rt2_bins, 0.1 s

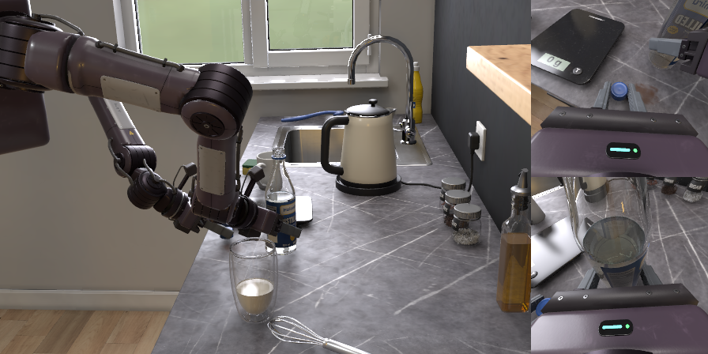R 570 -227 51, 85 6 -52, 7 -100 0, 65. L 505 -95 25, 75 -31 -59, -38 -92 0, 30. Camera -280 -1250 621, 59 74 -32, 78 -63 -4

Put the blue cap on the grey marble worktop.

0 128 128 128 128 128 128 127 128 128 126 128 128 128 255
